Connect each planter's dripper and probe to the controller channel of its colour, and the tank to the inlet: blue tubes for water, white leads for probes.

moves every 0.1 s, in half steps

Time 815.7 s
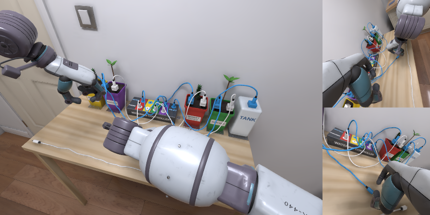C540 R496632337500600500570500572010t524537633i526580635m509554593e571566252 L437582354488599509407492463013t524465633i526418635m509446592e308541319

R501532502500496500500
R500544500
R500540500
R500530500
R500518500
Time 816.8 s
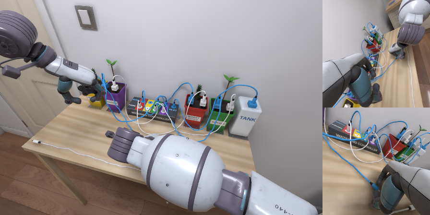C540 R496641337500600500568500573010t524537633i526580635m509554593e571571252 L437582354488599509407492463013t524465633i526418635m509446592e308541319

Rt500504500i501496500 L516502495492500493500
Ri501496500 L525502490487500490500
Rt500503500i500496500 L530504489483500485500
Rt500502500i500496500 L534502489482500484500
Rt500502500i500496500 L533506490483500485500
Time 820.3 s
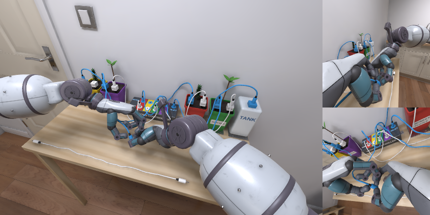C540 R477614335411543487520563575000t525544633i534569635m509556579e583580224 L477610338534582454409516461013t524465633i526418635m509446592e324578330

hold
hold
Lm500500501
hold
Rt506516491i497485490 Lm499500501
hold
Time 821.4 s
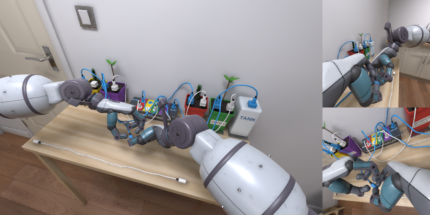C540 R477614335411543487520563575000t529543633i527570635m509556579e583580224 L477610338534582454409516461013t524465633i526418635m508446593e324578330

hold
hold
hold
hold
Rt501516492
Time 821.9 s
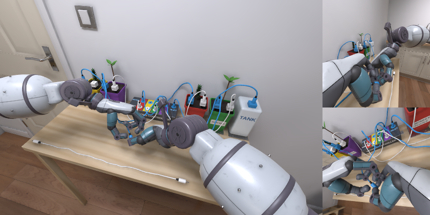C540 R477614335411543487520563575000t530543633i527570635m509556579e583580224 L477610338534582454409516461013t524465633i526418635m509446593e324578330

hold
L499502498498500497500t500499500i500502500
L498508497487502493500t500495500i500505500
L496516498473502488500
L496520498466504486500i501505500
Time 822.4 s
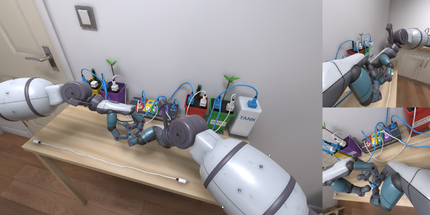C540 R477614335411543487520563575000t529544633i527570635m509556579e583580224 L477611338537576447410516460007t524462633i526422635m509446593e323584329

L496520498468504485500i501505500
Rt501516492i503487492 L498514494477504490500t500499500i501505500
Lt500498500i500505500e500516497
R500496500501500502500 L502504496t500497500i500505500
Rt500515492i502485490 Lt500496500i500505500
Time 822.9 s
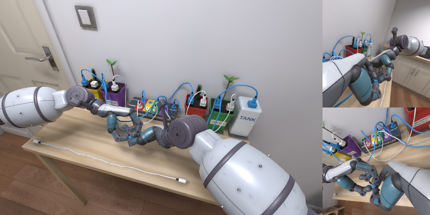C540 R477614335411543487520564574000t530545633i528572636m509556579e583580224 L477613337541564435410516460001t524459633i527429636m509446592e323593327

R501498502 Lt501497498i501504498m499500501
Lt502487494i503513493m500500498
Lt503479489i505521487m500500496
Lt503476487i505523485
Lm500500496
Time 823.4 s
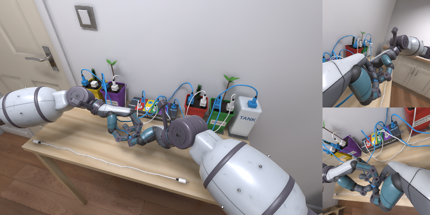C540 R477615335411543487520564574000t529545633i527572636m509556579e583580224 L477613337541564435410516460000t525458633i527430636m509446589e323593328

Lm500500496
Li505523484
Lm500500496
Rt499514492i503484490
hold
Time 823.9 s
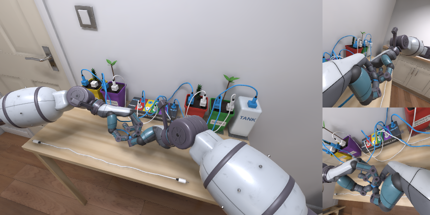C540 R477615335411543487520564574000t529545633i527572636m509556579e583580224 L477613337541564435410516460000t525458633i527429636m509445585e323593327

Rt500511494i503487493 Lm500500496
Rt500504498i500495497
R502498499t501500500i499500500
Rt500499500i499501500 Lm500500497
R502500496
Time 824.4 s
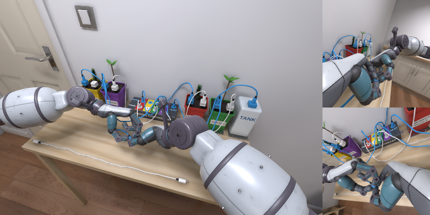C540 R477614334411543487520564575001t529543633i527573636m509556579e583580223 L477613337541564435410516460000t525458634i528430636m509444581e323594327

R505504494t500499499i500501499 Li504522485m500500497
R507506489t500497499i500502499 Lt502480490i504519488m500500497
R516508482t499493500i499507499m500499503 Lt501484492i503516491m500499497
R526508475t497492500i499508499m500498508 Lt500488494i502512493
R536506472t496494501i499506500m500498509
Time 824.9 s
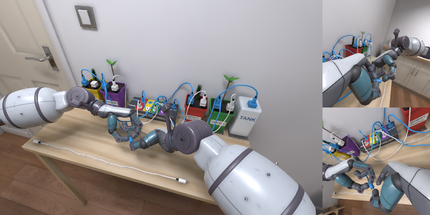C540 R480616331411543487520563575009t528537633i526579635m509555582e584580219 L477614337541564435410516460000t525457634i527430636m509443577e323594327

R539502475m500499509 Lm500501501
R527500486m500500506
R512500496t499500500m500501504 L500500500
hold
Rm500500502
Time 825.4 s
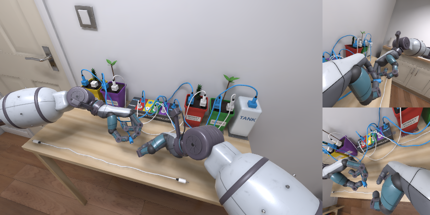C540 R486616328411543487520563575013t525535633i526582635m509554592e585580213 L477613336541564435410516460000t524457634i527430636m509444578e323594327

Rm500500501
hold
R498500501496500498500t500503500i501497500
R495498504489502496500t500505500i501495500e496488521
R492496506481504492500i501495500
R489494506473506488500i500495500
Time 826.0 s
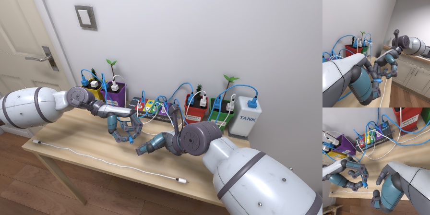C540 R485615328411544486523568570007t525539633i527578635m509554593e585578216 L477613336541564435410516460000t524457634i527430636m509444578e323593327

R488494507469506486500i500495500
R487492510468506485500i500495500
R487494510468504485500t500502500i501495500
R487494510468504485500t500504500i501495500
R486494511468504485500t500504500i501495500
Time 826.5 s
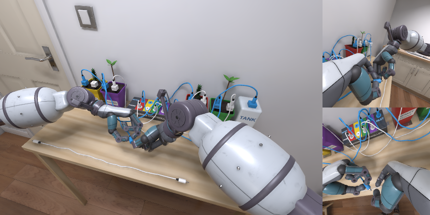C540 R483614330416549477535581547001t525541633i527570636m509554593e580574231 L477613336541564435410516460000t524457634i527430636m509444578e323594327

R486492511468506485500t499505500i500495500e473472569
R487492510468506485500t499504500i500496500e470470569
R486494508466506486500t500504500e471474563
R483498511470504488500t500505500
R479502512480502490500t500505500
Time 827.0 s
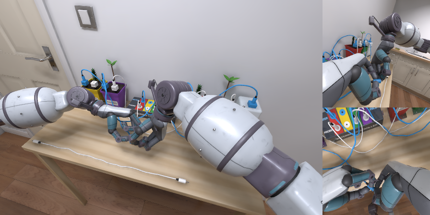C540 R479613332421551467547586521000t523547634i528566636m509554593e574568247 L477613337541564435410516460000t524457633i527430636m509444578e323594327

R479506512488500494500t501500499 Lt502486493i503514491m500500501
R485506507t503505497i501493496m500500498 Lt504483492i504516490
R490504503t505511494i503486492m500499496 Lt505480491i504518489
Rt506516492i504482488 Lt506478489i504520487
Rt506513494m500500496 Lt506476487i505521486
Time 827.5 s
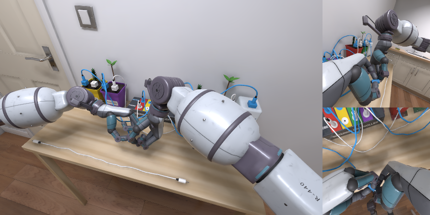C540 R478613333422551465549586516000t521551631i528564635m509554590e571567252 L476614337541564435410516460000t522458634i527431636m509444579e323594327

Rt506513494m500500496 Lt506474486i505522485
Rm500500496
Rm500500496
Rm500500496
Rm500500496
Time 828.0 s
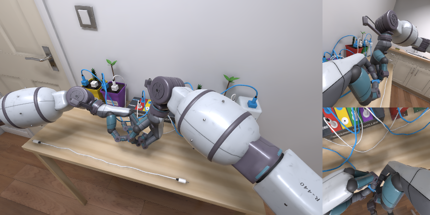C540 R478613333422551465549586516000t521551631i528564635m509554584e571567252 L476613337541564435410516460000t523458634i527432636m509444579e323594327

Rm500500496
hold
Rt505507496i502491494m500500501
R496502498t504495500i500505498m500500508
R498502497t503485503i498516500m500500511
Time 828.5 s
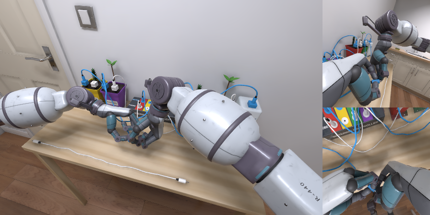C540 R478613333422551465549586516000t521551630i528564634m509554582e571568252 L476613337541564435410516460000t523458634i527431636m509444579e323594327

R502502496t502484504i497517501m500501510
R511500491t503483506i498513502
R523500487t503487503
R531500484t502493501 Lt506476487i505521485
R533500484t500500499 Lt505480489i504518487m500500499
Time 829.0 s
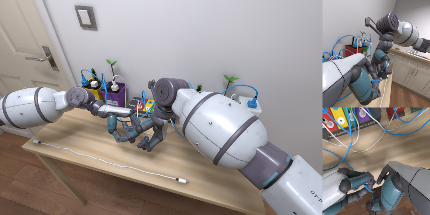C540 R482613331422551465549586516017t525531634i526582635m509555592e573568248 L477613336541564435410516460000t524457634i527431637m509444579e323594327

R524500489t499503499 Lt504484492i503514491m500499497
Rt499504499 Lt503488494i502511493m500499498
Rt500502500
Lm500501501
hold
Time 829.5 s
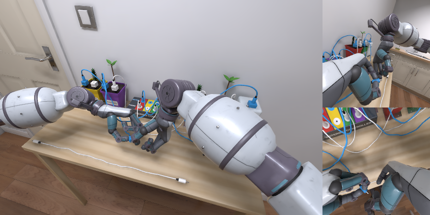C540 R485613329422551465549586517013t524534633i526582635m509555592e574568246 L477613336541564435410516460000t524457634i527431637m509443577e323594327

R506498501 L499486496
R518496504 L495458484
R536492507 L491436462501496502500t503486493i502512492m500500501
R550488509e508490484 L485430428502492503500i503512492e459432494
R556484510 L492452428505482509500t503484492i503515491
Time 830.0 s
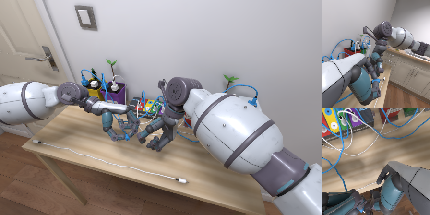C540 R491612331422551465549586516013t524534633i526582635m509555592e575568244 L475603329542565436411515457000t524457634i527431637m509444578e319586327

R556482510 L508488468507468515500t504481490i504517489
R554488511 L524520514509458518500t504479488i503520486
R551490513 L531532537510456520500t504477487i502522484
R548490513 L533534543510458520500t505476486
R549486510 L533536545510456520500e552436515
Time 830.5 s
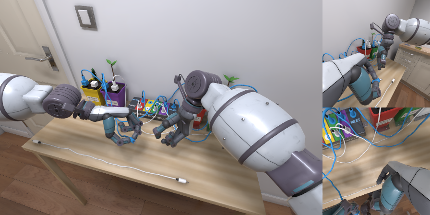C540 R504608334422551464549586517013t524534633i526582635m509555592e576567241 L480607331549575456427507432000t525457634i527431637m509444578e320560328

R554486511 L535540549512452521500
R557486511 L541542552513448523500
R558488513e502490496 L544546557514446525500
R558486513e502488496 L547548557514446525500e608502528
R558484513e500490497 L546554556514446525500e621500525
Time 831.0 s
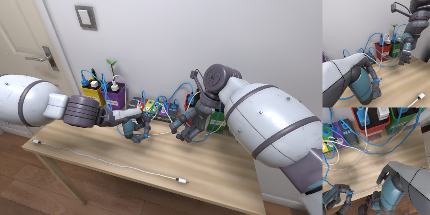C540 R519605336422551465549586516013t524534633i526582635m509555592e577565240 L490618345546587484461503408000t525457634i527431636m509444578e339558334

R560484512 L540576545512454521500e614518520
R560486512 L529608531508466517500e595544515
R547490512 L515610519506480511500e560554509
R529492508 L505580509e531544504
R512494503 L500540503
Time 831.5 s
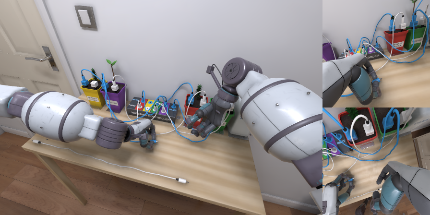C540 R532602339422551465548586517013t524534633i526582635m509555592e577563240 L496639353538593500485506401000t525457634i527431636m509444578e358566337

R504496499 L499516498t503479488i504519488
Lt502483491i503515491m500499498
Lt502487493i503512493
Lt502488494i501511494m500500499
Li499511493m500501501
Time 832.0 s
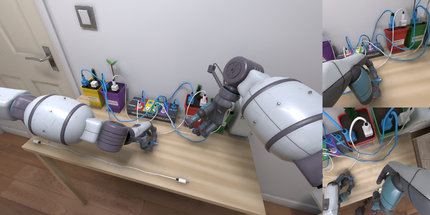C540 R532601339422551465549586517013t524534633i526582635m509555592e577563240 L496641353538593500485506401000t525457634i529431637m509443577e359567337

hold
Lt501494497i501506497
Lt499500500i501501500m500499499
Lt500501500i501500500
Lt500501500i501499500
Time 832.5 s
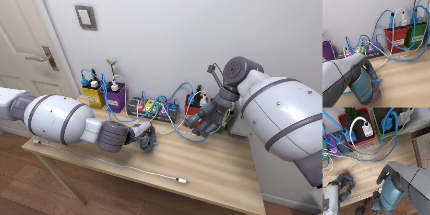C540 R532601339422551465549586517013t524534633i526582635m509555592e577563240 L496641353538593500485506401001t525458634i528430637m509443577e359567337

Lt500501500
Lt500501500i501498500m500500501
Lt500505499i501494499m500501502
Lt500509501i499490499m500501507
Lt500510500i498489499m500500508
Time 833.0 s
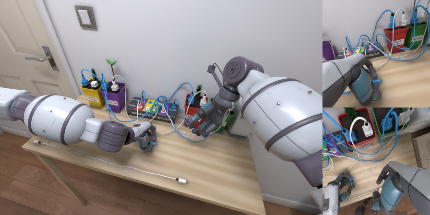C540 R532601339422551465549586517013t524534633i526582635m509555592e577563240 L496641353538593500485506401008t525463634i529424636m509444579e359567337

Lt500510500i497489499m500500507
Lt499510499i497490499m500500507
Lt499510504i498490501m500501506
Lt496511511i497489507m500501506
Lt496510515i497489512
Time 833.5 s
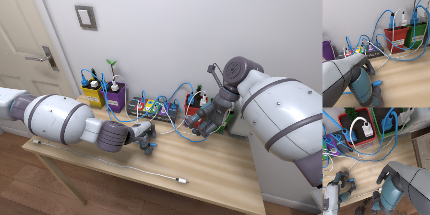C540 R532601339422551465549586517013t524534633i526582635m509555592e577563240 L496641353538593500485507401029t523476637i524408637m509445591e359567337

Lt500511514i498495509
Lt498512509i499497506
Lt500513504
Lt495511501
Lt494510499
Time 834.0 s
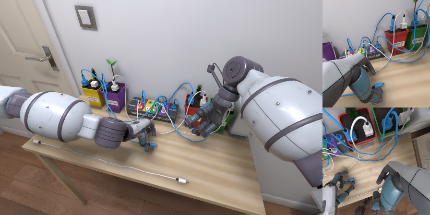C540 R532601339422551465549586517013t524534633i526582635m509555592e577563241 L495638353538593499485505401032t524475647i522400648m509445592e358566337

Lt491511499m500500501
Lt491513500
Lt492514500
Lt493514501
Lt493515501
Lt493515501
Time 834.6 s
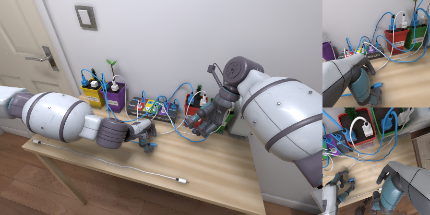C540 R532601339422551465549586517013t524534633i526582635m509555592e577563240 L496639353538592499485505401034t522477644i522400648m509445593e358566337

Lt493516501
Lt493516501
Lt493517501
hold
Lt494517501
L499514496t495515501
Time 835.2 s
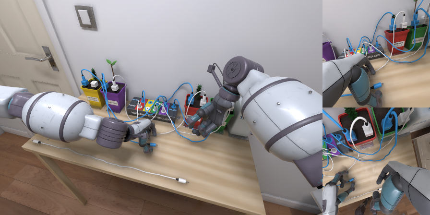C540 R532601339422551465549586517013t524534633i526582635m509555592e577563240 L496639353538592499485505401039t521482644i522400648m509445593e358566337

L501498494t495516501
L498476497t495513501e494482499
R501500502 L494452499t497512501e493466498
L485434504t503496503e482460496
L476434506t505489502e471464495
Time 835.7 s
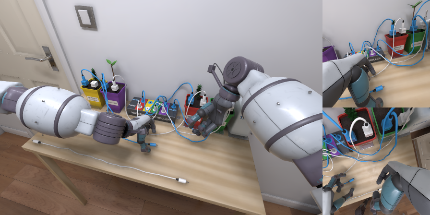C540 R532601339422551465549586517013t524534633i526582635m509555592e577563241 L495631353538593500485506401055t517498646i522400648m509445593e356561337

L469438509t505487501e464460493
L466440509t503492499
L469448509t500496500
L475460507t500499500
L485474504
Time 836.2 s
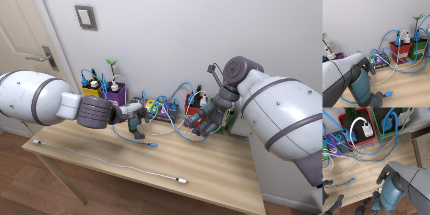C540 R532601339422551465549586517013t524534633i526582635m509555592e577563241 L487617355538593501485507401041t521484647i522400648m509445593e347553335

hold
hold
hold
hold
R488504504508492494500t500501500i500498500 L486492501500502497500t501498497i500501497
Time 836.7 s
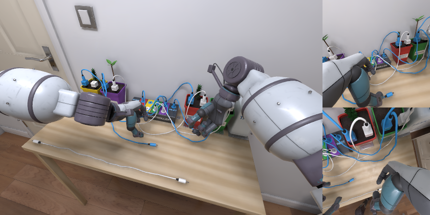C540 R532601339422551465549586517013t524534633i526582635m509555592e577563241 L486615355538593500485506401041t521485647i522400648m509445593e347552335

R476510508517482489500t500501499 L468480502500504497500t502495491i501505491e455492492
R463516514525472483500t501505498i501495498m500500498 L450470504501506494500t503492487i503508488e435488485
R455518514530466479500t500502500i500499500m500500501 L441464503501508492500t502490489i503509490e423486479
R452518517534464479500t500503499i500496499m500500499 L438460502501508492500t501489494i502509495
R451522515534464479500t499498501i499502501m500500501 L437462501501508492500t500490498i501510499
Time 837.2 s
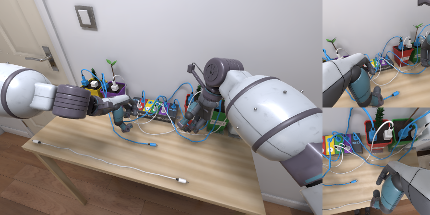C540 R524606342440569461552572546008t525538633i526578635m509555592e576563242 L475608356542591499480508402024t524473634i525411635m509445593e331550331

R453524514534464479500t500499501 L438462502501508492500i500505500
R453524514533464477500t500499501 L438462502501508492500i500504500
R453524514534464479500 L438460502501508492500t501500500e422496465
R451522512534464479500 L438460502501508492500t500501500e424490461
R453524511534464479500e504506495 L438460502499510493500t500503500
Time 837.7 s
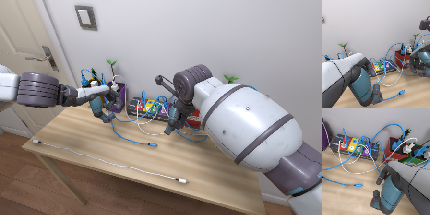C540 R513612347467589469543543579010t524537633i526580635m509555592e576564242 L460597356549587498474512404015t525467633i526418635m509445593e310550322

R453528511534464479500e504508495 L438464502499510493500t500499499i501504499m500500498
R453528511534462479500e502508496 L438458505501508492500t500499500i500501500m499500500
R452532510534462479500e502514496 L438462502501508492500t500498500i500501500
R455544510534464479500 L438462502501508492500t500499501i500498501m500500501
R459552509532466480500 L441462503501508492500
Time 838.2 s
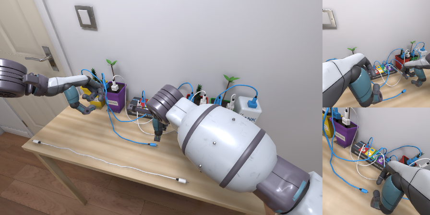C540 R502621351494599491519510598010t524537633i526580635m509555592e576567241 L444587357555584495468515406013t524466633i526419635m508445593e292550311

R472562504520478487500 L450472504499506493500t500499500i500499500
R487560503509490495500 L464478503499506496500
R498542501 L481488502
hold
L500502500500500500500
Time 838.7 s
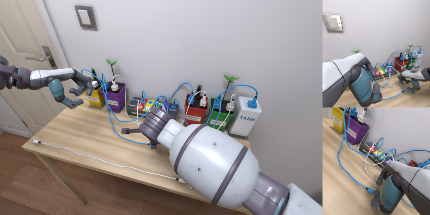C540 R499632352500600500509500600010t524537633i526580635m509555592e577573241 L436583357557582492465516408013t524466633i526419635m509445593e285551305

hold
hold
L500500500
R501502502
R503516500500502500500e500500500
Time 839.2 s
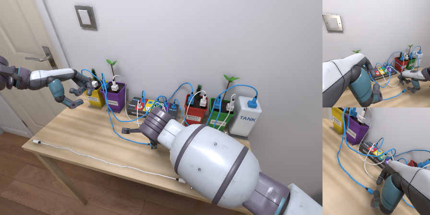C540 R499632352500600500509500600010t524537633i526580635m509555592e577573241 L436583357557582493465516408013t524466633i526419635m509445593e284552304

R502532499502504499500e500506500
R502540499502504499500
R500542500
R500532500500502500500
R500520500
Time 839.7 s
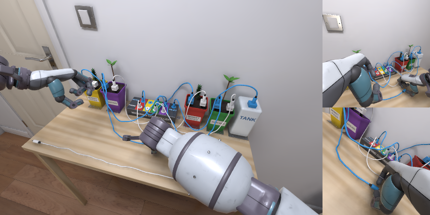C540 R499641352500600501512499599010t524537633i526580635m509555592e576576242 L436583357557582493465516408013t524466633i526419635m509445593e284551304

hold
hold
hold
Rt500504500i501497500 L510502497
Rt500506500i501495500 L521502494
L532502493
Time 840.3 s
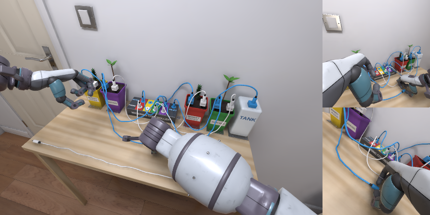C540 R499641352501600501512499599006t524540633i527578635m509555592e576576242 L438583356557582493465516408013t524466633i526419635m509445593e286551306

Ri500495500 L538502491500502500500
Rt500502500i500495500 L543504490e531488524
Ri500495500 L543504490
Rt500500499i500498499 L543504490
Rt501507496i502493496m500500497 L541504488
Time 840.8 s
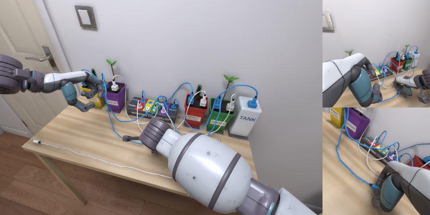C540 R499641352501600501512499599000t524542634i527572636m509555592e576577242 L448584354557582492464516408013t524466633i526419635m509445593e294549312

R500502500t502514492i503488492m500499496 L541504488500502500500
R500496500t502515492i503487492 L541502488
R500470500498500501500t502516493i503485492m500500496 L543502490e536494523
R497440500494498505500i502485492m500500496 L543504490e537490522
R490428500481496518500m500500496e499462506 L541504488e537492522
